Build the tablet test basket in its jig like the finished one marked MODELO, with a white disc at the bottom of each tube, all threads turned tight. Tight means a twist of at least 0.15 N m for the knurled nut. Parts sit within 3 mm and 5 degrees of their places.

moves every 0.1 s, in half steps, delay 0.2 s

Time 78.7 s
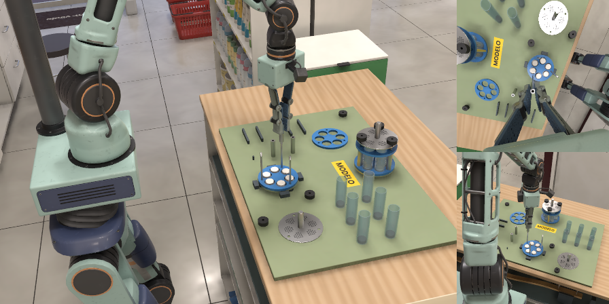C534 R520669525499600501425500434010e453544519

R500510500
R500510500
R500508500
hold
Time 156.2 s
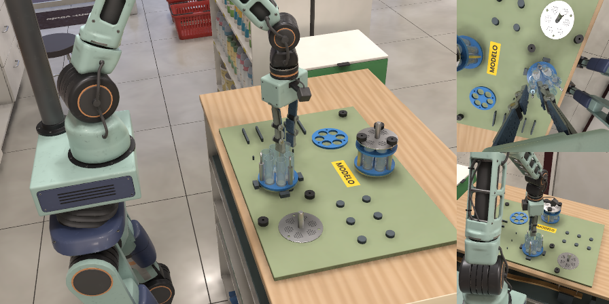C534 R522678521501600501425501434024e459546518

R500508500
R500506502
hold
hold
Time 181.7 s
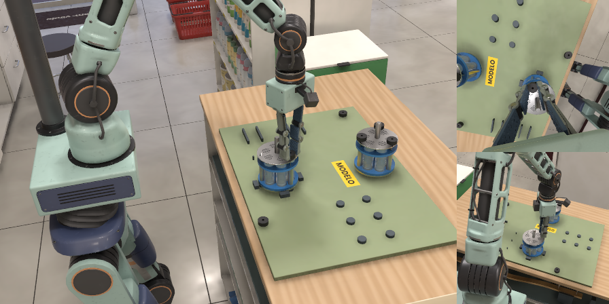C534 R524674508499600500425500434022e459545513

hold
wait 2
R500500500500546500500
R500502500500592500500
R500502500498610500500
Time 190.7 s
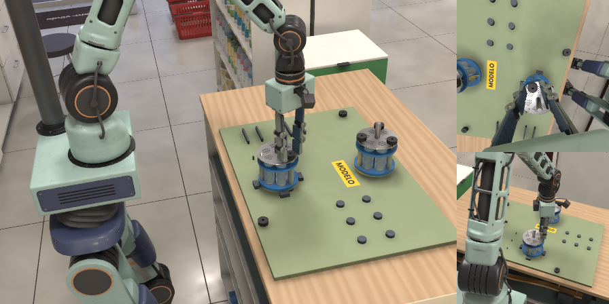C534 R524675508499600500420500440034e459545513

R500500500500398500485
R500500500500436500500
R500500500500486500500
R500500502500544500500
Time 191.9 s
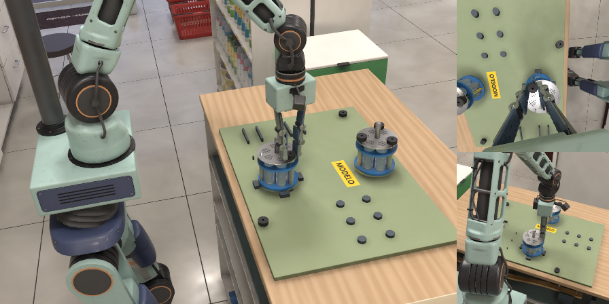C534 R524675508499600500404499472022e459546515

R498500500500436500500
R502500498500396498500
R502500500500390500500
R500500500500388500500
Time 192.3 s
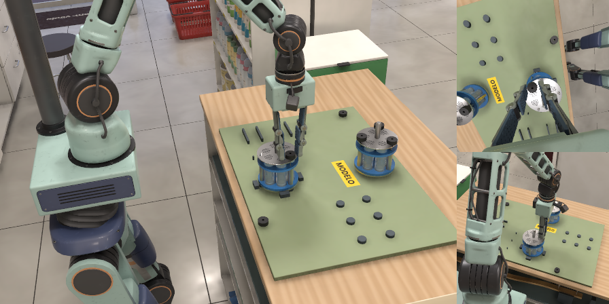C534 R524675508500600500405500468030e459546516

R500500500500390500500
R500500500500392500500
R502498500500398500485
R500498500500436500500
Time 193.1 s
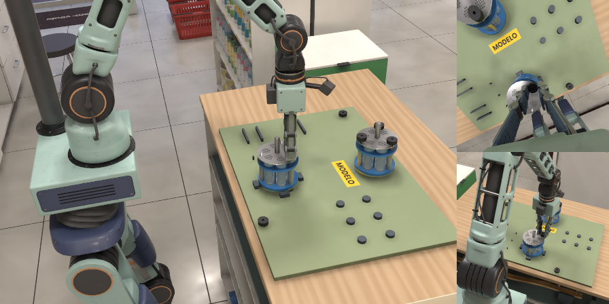C534 R524675508500600500492500400023e460545507

R500502502500610500490
R500502502500610500500
R500502502500610500500
R498502500500608500500
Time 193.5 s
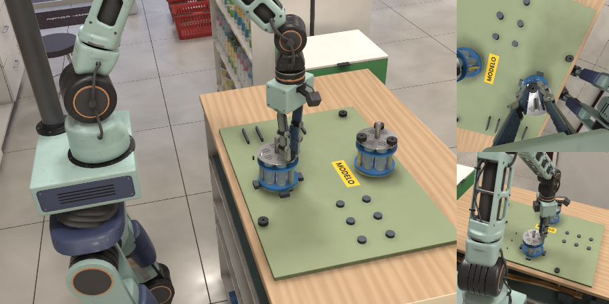C534 R524675508500600500423500436022e459545511

R498502500500594500510
R498502500500520500508
R500500500500436500500
R502498498500396500500
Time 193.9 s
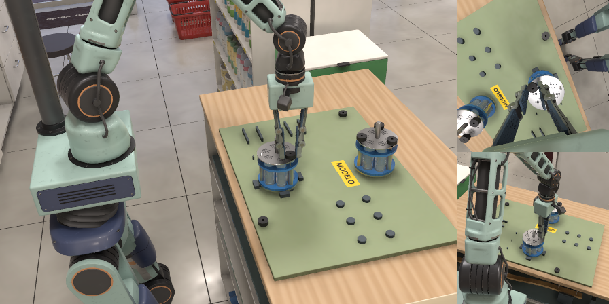C534 R524675508499600500400499500029e459546517

R502500500500388500500
R500500500500388500500
R500498500500390500500
R500498500500390500500
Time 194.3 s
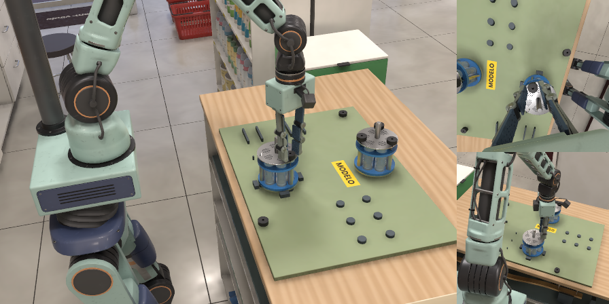C534 R524675508499600500420499440030e460545512

R500500500500398500485
R500500500500436500500
R500500500500486500500
R500500502500544500500
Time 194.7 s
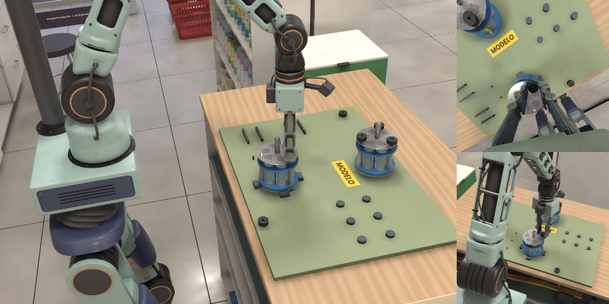C534 R524675508500600499494499400024e460545507

R500500502502588500500e500504526
R500500502502608500500
R500500502500610500490
R500502500500608500500
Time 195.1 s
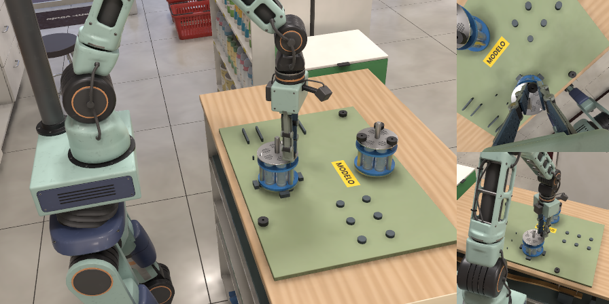C534 R524675508499600500455500411023e459545509

R500502500500608500500
R500502500500610500500
R500502500498594500510
R498502500498518500507
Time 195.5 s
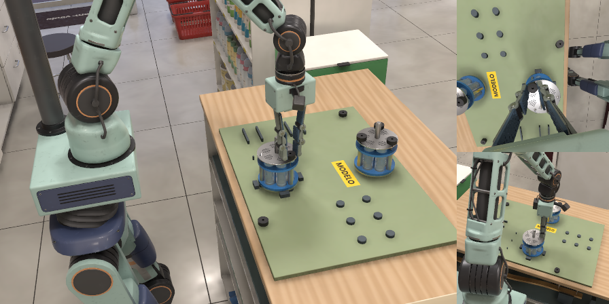C534 R524675508500600500404500472023e459546515

R498502500500436500500
R500498498500396500500
R502498500500390500500
R502500500500388500500
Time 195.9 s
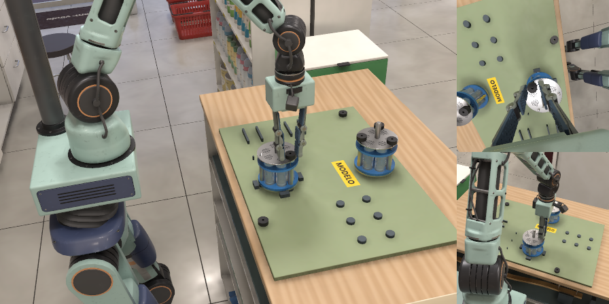C534 R524675508500600500405500468030e459546516

R500500500500390500500
R500498500500390500500
R500498500500400500500
R500500500500438502500
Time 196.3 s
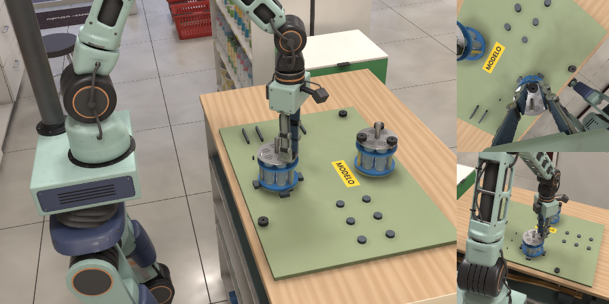C534 R524675508500600500461500408030e459545510

R500502500500476502500
hold
R500500500
R500500500500502500485
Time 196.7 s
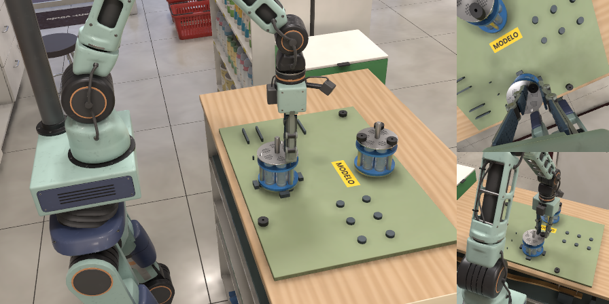C534 R524675508499600500499500400030e460545507

R500500500
R500500500500510500500
R500500502500548500500
R500500502500588498500
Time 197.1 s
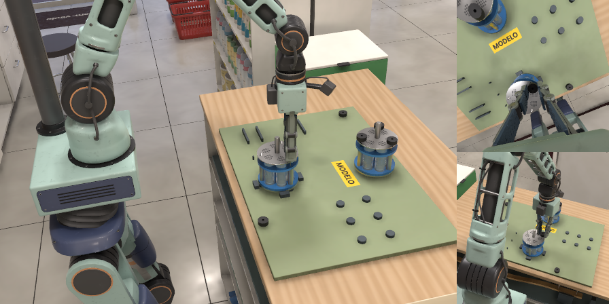C534 R524675508499600500498500400024e460545507

R500500502500606498500
R500500502500610500500
R500500500502610500500
R500500500500610500500
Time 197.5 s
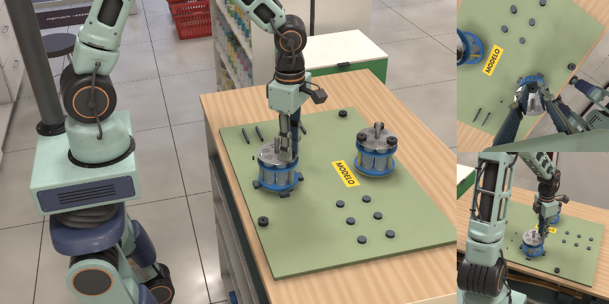C534 R524675508500600500438499421023e459545511

R500500500500610500500
R500500502500596500510
R500500502500516500507
R500500500500434500500
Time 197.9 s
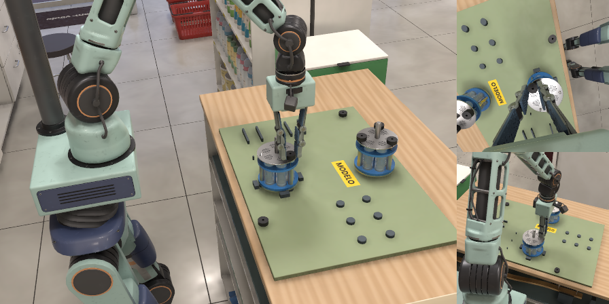C534 R524675508499600500400499492023e459546516

R499500496500398500500
R500500498500390500500
R500500500500390500500
R500500500500392500500
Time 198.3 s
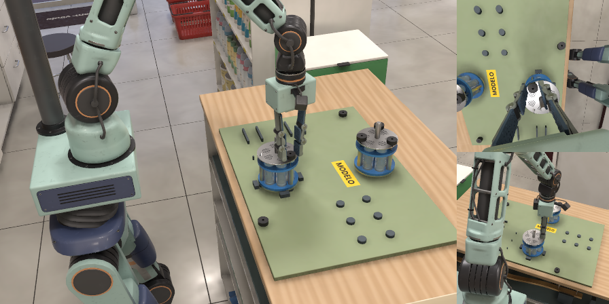C534 R524675508499600500415499448030e460546514

R500498500500390500500
R500498500500398500485
R500500500500436500500
R500502500500488500500
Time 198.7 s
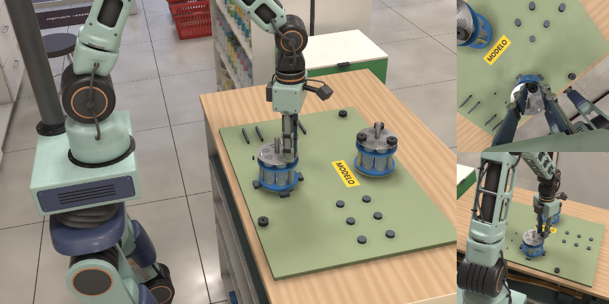C534 R524675508499600500480500402030e460545509

R500502502500544500500
R500502502500588500500
R500502502500606500500
R500502500500610500500
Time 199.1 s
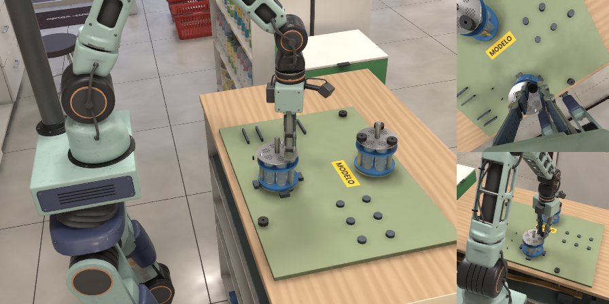C534 R524675508499600500475499403024e460545508

R500502500500612500500
R500502500500612500500
R500502502500610498500
R500502502500596498510
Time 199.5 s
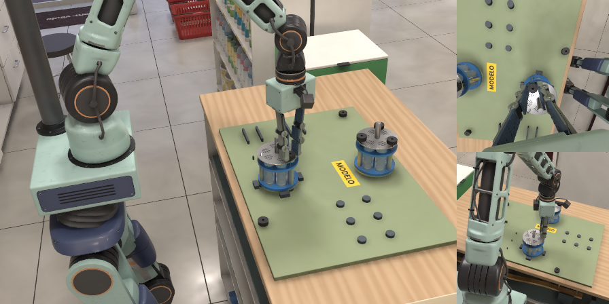C534 R524675508499600500412499452024e460546513

R500502500500520500506
R500502500500436500500
R500498498500396500500
R500498500500388500500
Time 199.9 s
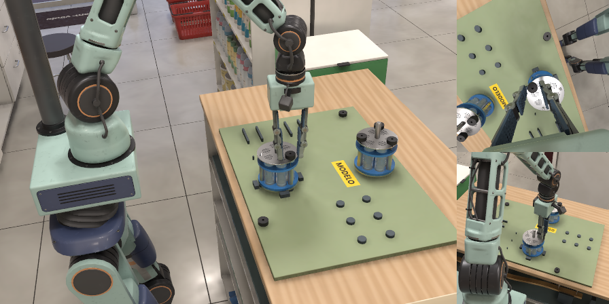C534 R524675508499600500401499487032e459546517

R500500500500388500500
R500500500500390500500
R500500500500390500500
R502500500500398500485
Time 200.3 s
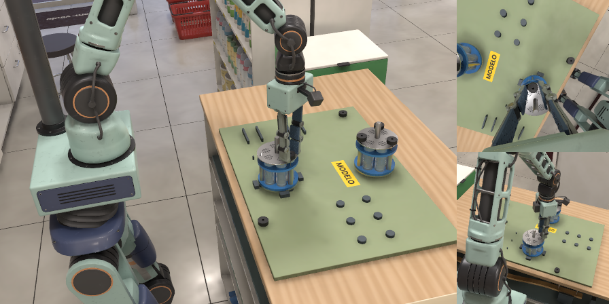C534 R524675508499600500435499424030e460545511

R502500500500438500500
R500498500502488500500
R500500500502544500500
R500500502500588500500
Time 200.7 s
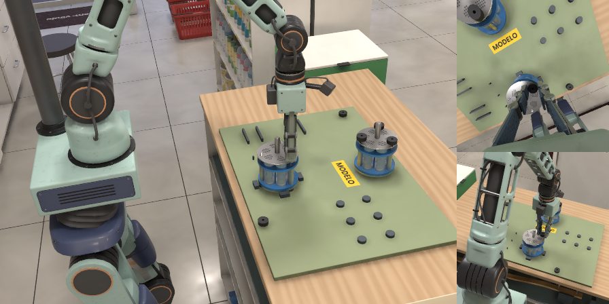C534 R524675508500600499498499400024e460545507

R500500502500608500500
R500500500500610500500e499504533
R500500500500608500500
R500500502500610500500
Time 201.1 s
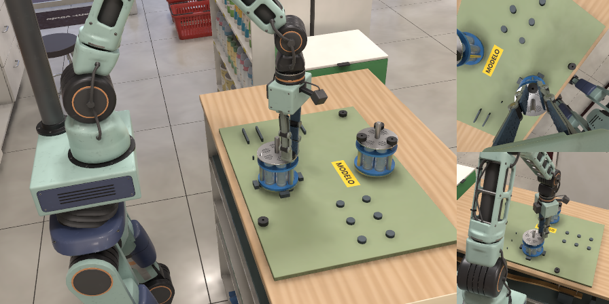C534 R524675508500600500438500422024e460545510

R500500502500610500500
R500500502500596500510
R500500502500518500506
R500500500500434500500
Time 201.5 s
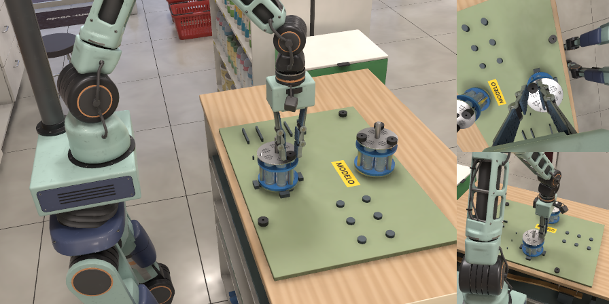C534 R524675508500600500402500482024e459546516

R500500498500398500500
R500500498500390500500
R500500500500390500500
R500500500500390500500
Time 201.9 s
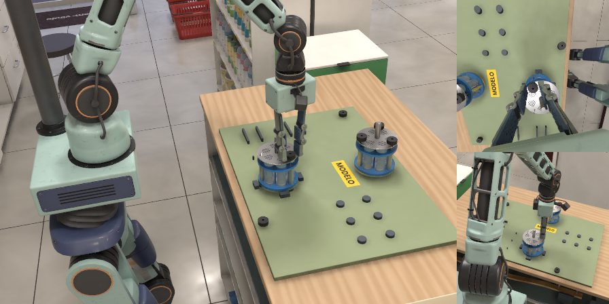C534 R524675508500600500409500458030e459546514

R500498500500390500500
R500498500500396500485
R500500500500436500500
R500500500500486500500
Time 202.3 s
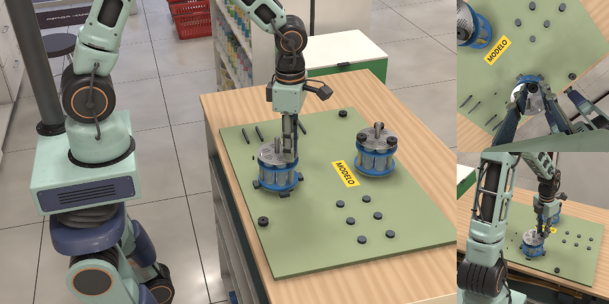C534 R524675508500600500480500402030e460545509

R500502502500544500500
R500502502500588500500
R500502502500606500500
R500502502500612500500
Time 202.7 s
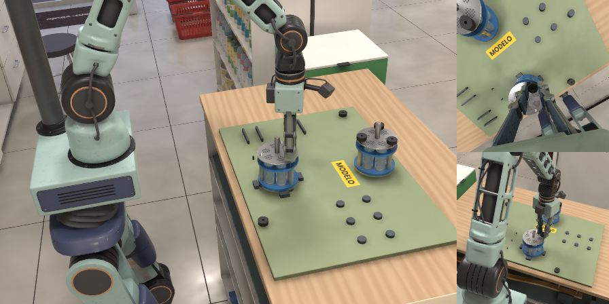C534 R524675508500600500475500403024e460545508

R500502502500612500500
R500502502500612500500
R500502502500610500500
R500502502500596500510
